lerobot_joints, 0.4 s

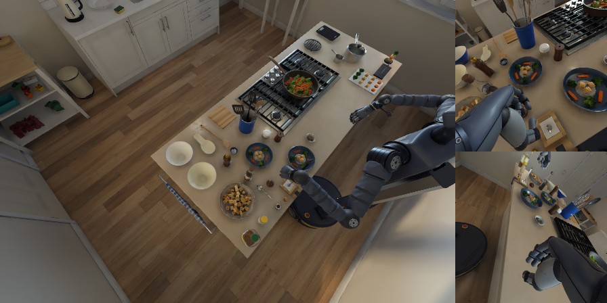R joints 57 65 -84 113 96 -45 -50, 399 -196 1029, 0 0 -100, 9 100 0, 16, tips 15 32 124, 21 63 126, 4 63 126, -13 63 121, -28 65 109. L joints -48 40 65 113 79 -87 4, 228 532 1107, -19 -38 -91, -90 -29 31, 8, tips 17 -30 106, 18 -63 107, 6 -43 74, -10 -41 66, -21 -39 59. Torso joints 904. Base. Camera 71 1067 2210, 37 -20 -91, -41 -91 3
{"right_j1.pos": 56.7, "right_j2.pos": 65.3, "right_j3.pos": -84.1, "right_j4.pos": 112.9, "right_j5.pos": 95.9, "right_j6.pos": -45.0, "right_j7.pos": -50.0, "right_grip.pos": 17, "right_thumb_x.pos": 15.2, "right_thumb_y.pos": 31.5, "right_thumb_z.pos": 124.4, "right_index_x.pos": 20.7, "right_index_y.pos": 62.7, "right_index_z.pos": 125.7, "right_middle_x.pos": 3.7, "right_middle_y.pos": 62.6, "right_middle_z.pos": 125.6, "right_ring_x.pos": -12.6, "right_ring_y.pos": 63.0, "right_ring_z.pos": 121.1, "right_little_x.pos": -27.7, "right_little_y.pos": 64.6, "right_little_z.pos": 109.3, "left_j1.pos": -48.5, "left_j2.pos": 40.0, "left_j3.pos": 65.1, "left_j4.pos": 113.2, "left_j5.pos": 78.8, "left_j6.pos": -86.6, "left_j7.pos": 4.3, "left_grip.pos": 9, "left_thumb_x.pos": 17.5, "left_thumb_y.pos": -29.8, "left_thumb_z.pos": 105.9, "left_index_x.pos": 18.0, "left_index_y.pos": -63.1, "left_index_z.pos": 107.4, "left_middle_x.pos": 6.1, "left_middle_y.pos": -43.4, "left_middle_z.pos": 74.1, "left_ring_x.pos": -9.6, "left_ring_y.pos": -40.5, "left_ring_z.pos": 65.6, "left_little_x.pos": -20.8, "left_little_y.pos": -38.8, "left_little_z.pos": 59.4, "t1.pos": 904.5, "forward.pos": 0.0, "left.pos": 0.0, "turn_left.pos": 0.0}

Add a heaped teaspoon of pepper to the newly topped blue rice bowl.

{"right_j1.pos": 56.7, "right_j2.pos": 65.3, "right_j3.pos": -84.1, "right_j4.pos": 112.8, "right_j5.pos": 95.8, "right_j6.pos": -45.1, "right_j7.pos": -50.0, "right_grip.pos": 17, "right_thumb_x.pos": 15.3, "right_thumb_y.pos": 31.6, "right_thumb_z.pos": 124.3, "right_index_x.pos": 20.0, "right_index_y.pos": 63.0, "right_index_z.pos": 125.7, "right_middle_x.pos": 3.7, "right_middle_y.pos": 62.4, "right_middle_z.pos": 125.5, "right_ring_x.pos": -12.6, "right_ring_y.pos": 63.0, "right_ring_z.pos": 121.1, "right_little_x.pos": -28.0, "right_little_y.pos": 64.5, "right_little_z.pos": 109.3, "left_j1.pos": -49.0, "left_j2.pos": 38.5, "left_j3.pos": 64.6, "left_j4.pos": 110.7, "left_j5.pos": 64.2, "left_j6.pos": -84.2, "left_j7.pos": 23.3, "left_grip.pos": 9, "left_thumb_x.pos": 17.5, "left_thumb_y.pos": -29.4, "left_thumb_z.pos": 105.4, "left_index_x.pos": 18.0, "left_index_y.pos": -63.2, "left_index_z.pos": 108.0, "left_middle_x.pos": 6.0, "left_middle_y.pos": -43.6, "left_middle_z.pos": 75.1, "left_ring_x.pos": -9.7, "left_ring_y.pos": -40.9, "left_ring_z.pos": 66.2, "left_little_x.pos": -21.3, "left_little_y.pos": -38.8, "left_little_z.pos": 59.7, "t1.pos": 904.4, "forward.pos": 0.0, "left.pos": 0.0, "turn_left.pos": 0.0}
